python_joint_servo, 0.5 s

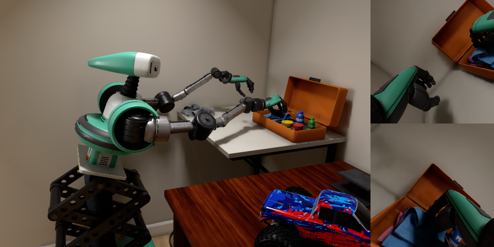R joints 99 -4 -54 32 -15 -31 65, 907 -23 78, 76 -2 -65, 65 3 76, 3, tips 12 32 124, 21 49 125, 4 51 126, -13 48 122, -28 49 109. L joints 94 22 -32 61 39 -55 -3, 845 212 125, 53 0 -85, -81 28 -51, 30, tips 15 -24 124, 21 -69 125, 4 -70 125, -13 -69 122, -27 -72 109. Torso joints 96. Base. Camera -102 -1298 498, 33 89 -31, 94 -35 1
right.servo_j([1.734, -0.068, -0.942, 0.553, -0.263, -0.546, 1.128])
right.gripper.move(0.003)
right.move_thumb(0.012, 0.032, 0.124)
right.move_index(0.021, 0.049, 0.125)
right.move_middle(0.004, 0.051, 0.126)
right.move_ring(-0.013, 0.048, 0.122)
right.move_little(-0.028, 0.049, 0.109)
left.servo_j([1.647, 0.392, -0.559, 1.058, 0.675, -0.959, -0.052])
left.gripper.move(0.030)
left.move_thumb(0.015, -0.024, 0.124)
left.move_index(0.021, -0.069, 0.125)
left.move_middle(0.004, -0.070, 0.125)
left.move_ring(-0.013, -0.069, 0.122)
left.move_little(-0.027, -0.072, 0.109)
torso.move(0.096)
base.move(0.000, 0.000, 0.000)

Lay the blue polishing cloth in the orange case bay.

right.servo_j([1.763, -0.109, -1.021, 0.422, -0.318, -0.475, 1.267])
right.gripper.move(0.000)
right.move_thumb(0.016, 0.044, 0.121)
right.move_index(0.020, 0.042, 0.123)
right.move_middle(0.004, 0.047, 0.123)
right.move_little(-0.028, 0.050, 0.109)
left.servo_j([1.646, 0.391, -0.559, 1.054, 0.676, -0.956, -0.054])
left.move_thumb(0.015, -0.024, 0.125)
left.move_index(0.021, -0.069, 0.126)
left.move_ring(-0.013, -0.070, 0.122)
